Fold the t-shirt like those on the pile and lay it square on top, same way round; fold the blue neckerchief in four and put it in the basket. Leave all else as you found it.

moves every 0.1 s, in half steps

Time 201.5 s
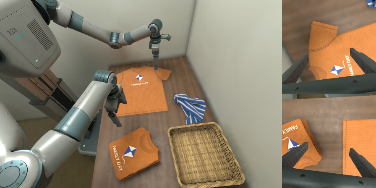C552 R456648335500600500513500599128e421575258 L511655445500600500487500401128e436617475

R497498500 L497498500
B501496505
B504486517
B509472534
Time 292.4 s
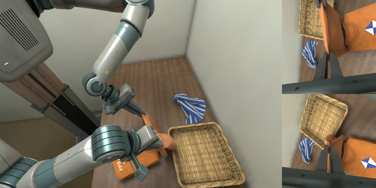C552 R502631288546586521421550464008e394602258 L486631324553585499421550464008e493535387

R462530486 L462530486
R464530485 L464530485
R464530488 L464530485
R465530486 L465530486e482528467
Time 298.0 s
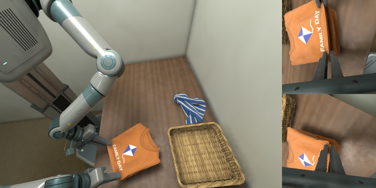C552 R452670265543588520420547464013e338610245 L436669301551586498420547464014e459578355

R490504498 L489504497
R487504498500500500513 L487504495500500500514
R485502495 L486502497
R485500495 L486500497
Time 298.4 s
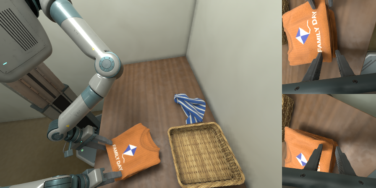C552 R450671265543588519420547463040e337610245 L434671300551586499420547464040e457579354

R485492495 L483494497
R485484495 L482486495499500501500
R482472495499500501500 L480472494
R479462492499500501503 L480462494499500501503
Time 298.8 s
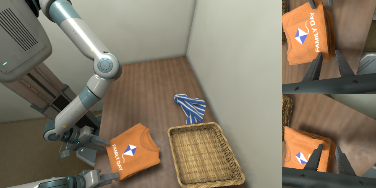C552 R448669263543588519420547463040e334608244 L431669299551586498419547463040e456579352

R479452492500500503500 L479452492499500501500
R478448494500500503500 L480448494500500503500e506474486
R479446495498500504500 L479446492498500504500e507472485
R480448494 L483448494
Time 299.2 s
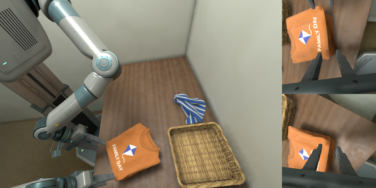C552 R444661262541589519419545463043e332605240 L428660297549587498419545463043e457575350

R486454497 L485454495
R489462497499500501503 L487462498499500501500
R493476501 L492476500
L496488501
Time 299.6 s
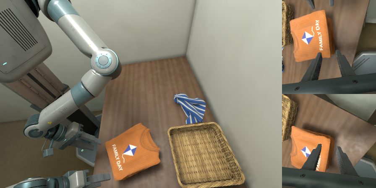C552 R442654261540590518418544463046e331603237 L426654296548588497418544463043e458572349

hold
hold
R499498501
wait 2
R507494504501502501500 L511496503499498501500
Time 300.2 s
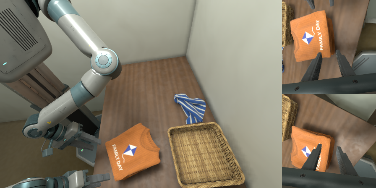C552 R442654261540590518418544463046e331603237 L426653296548588497418544463043e458572349

R514492506500504503497 L524492505499496501500
R524488511500506506500 L541488508496492501500
R529486513500508506500 L551488510494490503500
R535484514500510506500 L559486510494488503500
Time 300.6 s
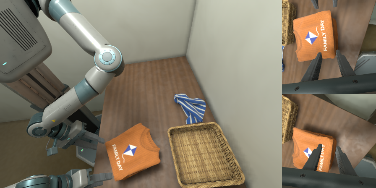C552 R445653262538591517416542466043e336604238 L431652297547588497419542459043e462571352

R538480514498512507500 L566482509493488504500e544476535
R543478514498512507500 L573480510493488504500
R546478517498514510500 L582478511493486504500
R550476518498514510500 L589476512490484504500
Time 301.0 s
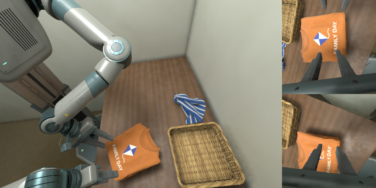C552 R453650264535592514412538472043e347606240 L444649298545589497421538452043e470567359

R555474520498516510500 L592476512490482504500
R559474519498516510500 L597474512490482504500
R560472520498518510497 L601474514490482504500e548468559
R562472519500518511500 L607472514489480505500e547466561
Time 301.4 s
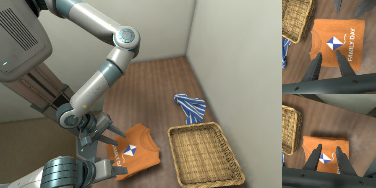C552 R463646267531595510407532480040e362606244 L461645300543590497426533441043e479563369

R562470521500518511500e599482520 L609472516489480505500
R566470523500518511500e599464503 L613470514489480505500
R566470523498520513500e600454498 L613470514489480505500
R567468522498520513500e601444496 L613470514489478505500
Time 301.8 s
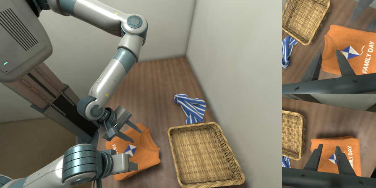C552 R473642269526596508404526489040e379602246 L478641302541591496432527432043e486558380

R566468523498520513500e599446505 L616470514489478505500
R567468522498520510500e596440505 L614472516489478505500
R565470521500520511497e593444514 L614470516489480505500
R565470521500518511500e590442519 L610470514489480505500
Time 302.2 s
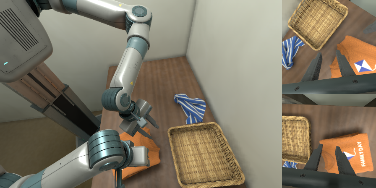C552 R486636273518598504402518503037e395592247 L500636304537593495442519421043e490553389

R563470523500518511500e590438522 L609470513489480505497
R563470520498518510500e586440529 L607472514489480505497
R560470517498518510500 L603472513489482505500
R556472518498516510500 L599474514490482504500
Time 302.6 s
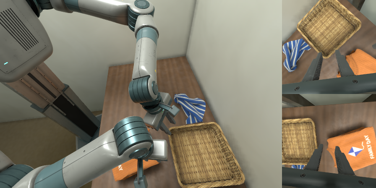C552 R497632276511599502401511513037e410582251 L519632306534594494451512414040e492550394

R553474518500516508500 L593474511490482504500
R550476518500514508500 L587476511491484503500
R548476515498514507500 L582476511491484503500
R542478515498512507500 L575480509491486503500
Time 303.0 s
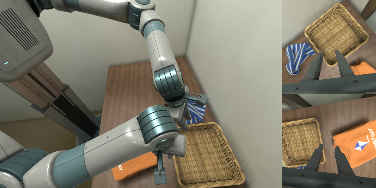C552 R507628279505600501403505522037e421575259 L535628308532594492460506409040e493549395

R538480514498512507497 L566480509491488503500
R532482511500510506500 L558484506493490501500
R528484509498508504500 L549484506496490501500
R522488506500506503500 L540488504496492501500e498490477
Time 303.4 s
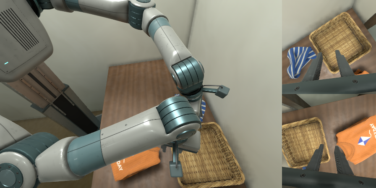C552 R513625281501600500404501528034e429568266 L547625309531595490466501406040e493548394

R515490505499506501500 L530488505497494500500
R508492503 L517492503497496500500
hold
R499496501500500500500
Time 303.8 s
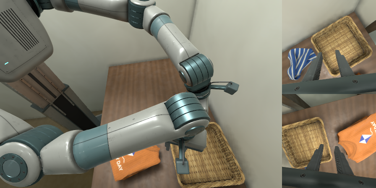C552 R516624282500600500405500531034e431565269 L551624309531595490469500405040e493546393

hold
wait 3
L497496500
R496496498 L496496498
hold
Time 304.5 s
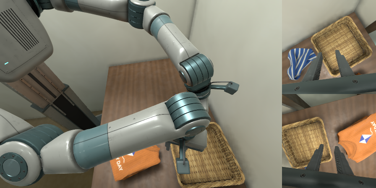C552 R516624282500600500405500531034e431565269 L551624309531595490469500405040e493546392

hold
hold
hold
Le492524488
Le486544488
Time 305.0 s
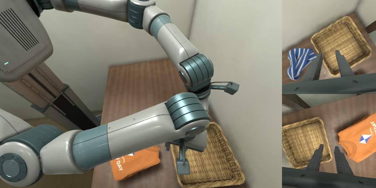C552 R516624282500600500405500531034e431565269 L551624309531595490469500405040e493547392

Le482558487
Le479560484
Le476560481
L497498500e472558477
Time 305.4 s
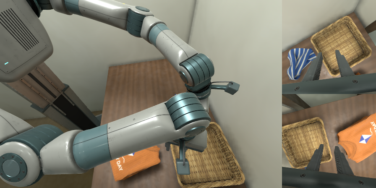C552 R516624282500600500405500531034e431565269 L551624309530595490469499405040e490557392

Le472554474
Le470552471
Le470550468
Le467546465
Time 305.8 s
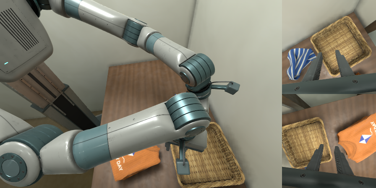C552 R516624282500600500405500531034e431565269 L551624309530595489469499405040e485566389

Le467542462
Le466538461
Le466536458
Le464532457
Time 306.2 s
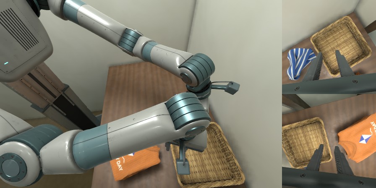C552 R516624282500600500405500531034e431565269 L551624309530595489469499405040e479574384

Le463528452
Le463524452
Le463520450
Le463516450
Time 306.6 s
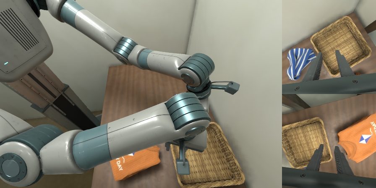C552 R516624282500600500405500531034e431565269 L551624309530595489469499405040e473580377

Le463512447
Le463506447
Le466502450
L497498503
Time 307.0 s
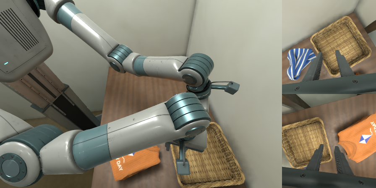C552 R516624282500600500405500531034e431565269 L551624309530595489469499405040e466582368

hold
hold
hold
B500500501
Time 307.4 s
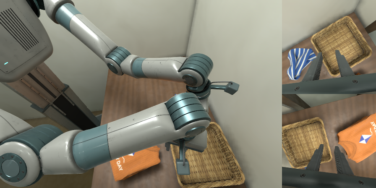C552 R516624282500600500405500531034e431565269 L551624309531595490469500405040e465583367

B503499510
B508497525
B514496543
B519495557
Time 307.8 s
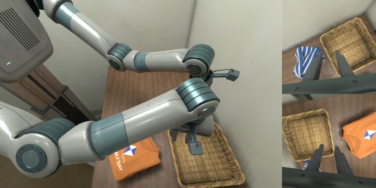C552 R526623294500600500402500522034e440565273 L558624324532595493478500402040e467583372

B522494566
B523494569
L496496501 B521494567
B519495561
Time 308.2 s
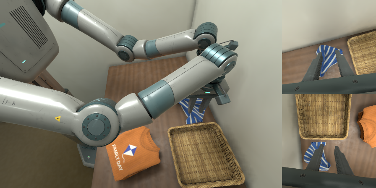C552 R546624324500600500400500503034e465565286 L572624360532595499497500400040e472583389

B515496550
R493496498 B511497535
B505498517
hold
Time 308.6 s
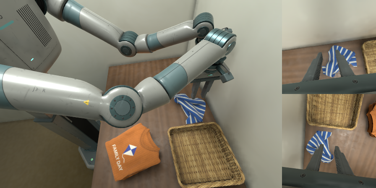C552 R552624339500600500400500494034e477565296 L574624377532595501506499400040e473583399

hold
hold
hold
hold
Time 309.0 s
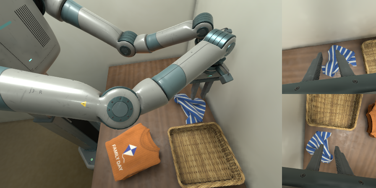C552 R551624338500600500400500494034e477565296 L574624376532595502506500400040e473583399

hold
hold
hold
hold
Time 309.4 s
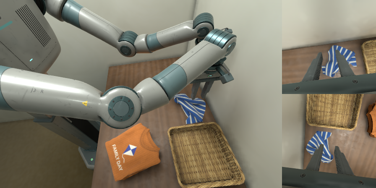C552 R551624338500600500400500494034e477565296 L574624376532595501506500400040e473583399

hold
hold
hold
R497502500 L497502500
R497512500e503508509 L497512500e504506499
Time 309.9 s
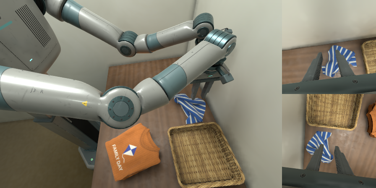C552 R551624338500600500400500494034e477565296 L574624376532595501506500400040e473583399

R494526500e503524509 L496526501e504522499
R496540501e503538509 L496540501e506536500
R497552500e503546509 L497552500e504544499
R497560500e501550510 L497560500e504548499
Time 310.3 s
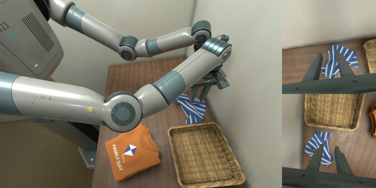C552 R551632338500600500400500494034e477571296 L574632376532595501506500400040e473589399

R497558500e503550509 L497558500e504546499
R497552500e503548509 L497552500e504546499
R497552500e503548509 L497552500e506546500
R497552500e503548509 L497552500e506546500
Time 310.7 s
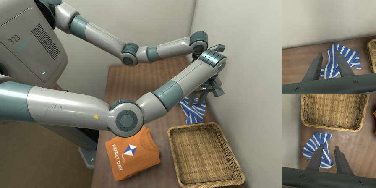C552 R551642338500600500400500494034e477581296 L574642376532595501506500400040e472599399

R497552500e503548509 L497552500e506546500
R497550500e503548509 L497550500e504546499
R497550500e501548507 L497550500e504546499
R496550501e501548507 L496548501e504546499
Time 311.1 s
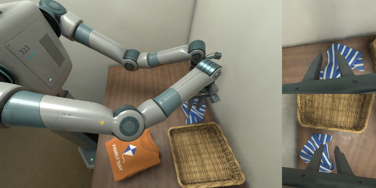C552 R551651338500600500400500494034e477590296 L574652376532595501506500400040e472608399

R496548501e503546506 L496548501e504544499
R497548500e503546506 L497548500e504544499
R497548500e504546507 L497550500e506544500
R497550500e503548509 L497550500e506544500
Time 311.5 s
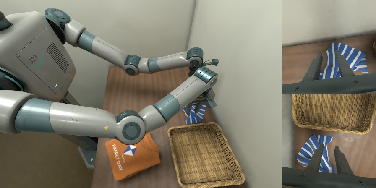C552 R551660338500600500400500494034e477599296 L574660376532595501506500400040e472617399

R497548500e503546509 L499546501e506544500
R497540500e503544506 L499540501e507542499
R497528500e504534504 L499528501e507532499
Re503518506
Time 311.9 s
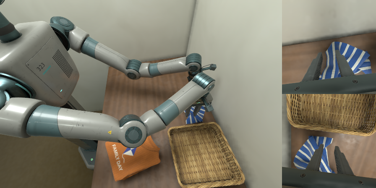C552 R551667338500600500400500494034e477607296 L574668376532595501506500400040e473625399

hold
hold
hold
hold
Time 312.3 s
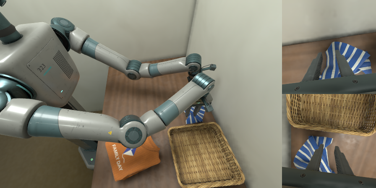C552 R551667338500600500400500494034e477608296 L574667376532595501506500400040e473626399

hold
R499504499 L500504500
R501510499 L503510500
R503518497 L507518499
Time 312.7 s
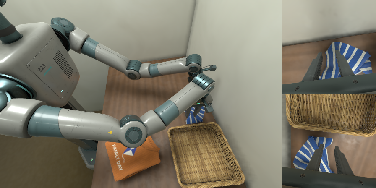C552 R552669338500600500400500494034e477609296 L574669376532595501506500400040e473626399

R504524499 L510524499500500500503
R506528497 L511528500
R506532497 L513530502500498500500
R506532497500498500500 L513532502
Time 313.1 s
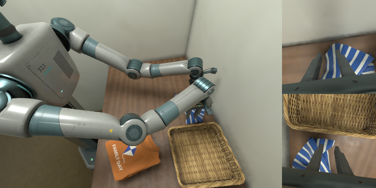C552 R553674338500600500400500494034e477609298 L577674376532595502506500400043e474625399

R504534496 L511532500
R503532497 L506532500
R501530499 L503528500
R500530500 L500526500
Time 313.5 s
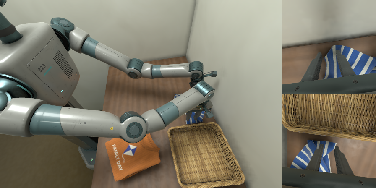C552 R554680337499600500400499493034e477609300 L579680376532595502507500400043e475623398

R497528500 L499526501
R496530498 L499526501
R496530498 L497528500
R497528500 L497526500
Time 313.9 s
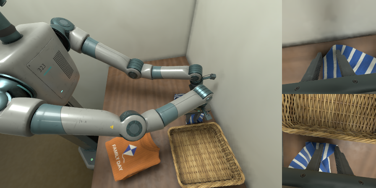C552 R554685337500600500400500493034e476610302 L579685376532595502507500400043e475623398

R496526501 L497522500
R496520501 L496516501
R494514500 L497512500
R496506498
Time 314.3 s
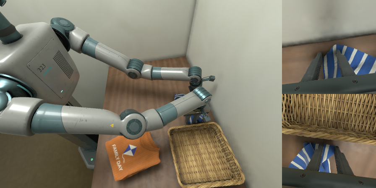C552 R554689337500600500400500493034e476611304 L579688376532595502507500400043e474624398

hold
hold
L496504501500500500500
hold
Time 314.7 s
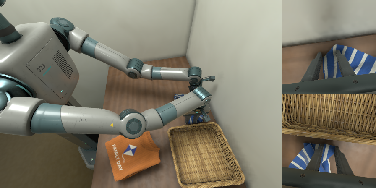C552 R554689337500600500400500493034e476611304 L579688376533594502507500400043e475623398

hold
R496504498500500500493 L496504501500500500495
hold
hold
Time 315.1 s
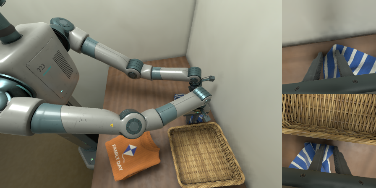C552 R554689337500600500400500493027e476611304 L579688376533594502507500400039e474624398

hold
R496504498500500500496 L497504500499500501495
hold
hold
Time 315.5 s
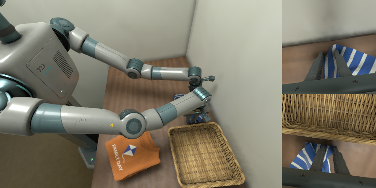C552 R554689337500600500400500493023e476611304 L579688376533595502507500400034e475623398

L497504500500500500500
R496504498500502500494 L497504500500500500494
hold
hold
hold
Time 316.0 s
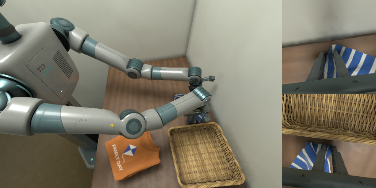C552 R554689337500600500400500493018e476611304 L579688376533594502507500400028e475623398

R496504498500500500495 L497504500500500500495
hold
R496504498500500500496 L494504500500500500495
hold
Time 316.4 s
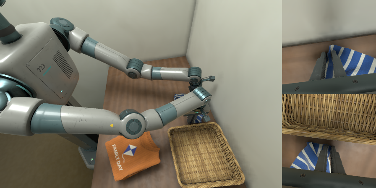C552 R554689337500600500400500493010e476611304 L579688376533594502507500400019e475623398

L496504501
hold
R496504498500500500496 L496504501499500501495
hold
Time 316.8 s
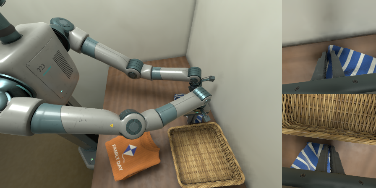C552 R554689337500600500400500493008e476611304 L579688376533594502507500400014e474624398

L497504500499500501495
hold
hold
hold
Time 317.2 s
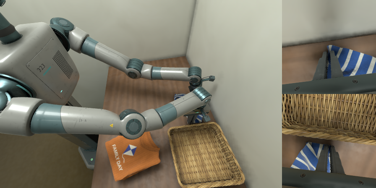C552 R554689337500600500400500493008e476611304 L579688376532595502507500400010e475623398

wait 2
L497504500500500500504
hold
L496504501500500500496
hold
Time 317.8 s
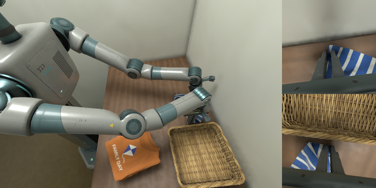C552 R554689337500600500400500493008e476611304 L579688376533595502507500400010e475623398

hold
hold
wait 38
L496504501501500501497
hold
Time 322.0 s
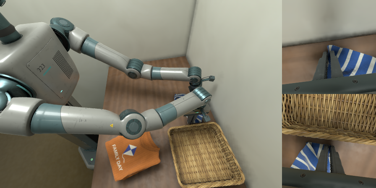C552 R554689337500600500400500493008e476611304 L579688376533594502507500400006e474623398

hold
L497504500500500500504
L497504500500500500495
hold
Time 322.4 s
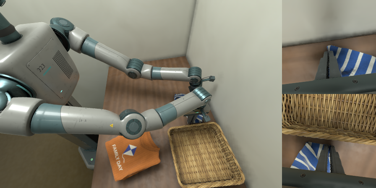C552 R554689337500600500400500493008e476611304 L579688376533595502507500400002e475623398

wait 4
R496502498 L496502501
R496494498e500486514 L496494501e504482499
R496482498e501472516 L496480501e504468499
R496464498e502454514 L497462500e506452500
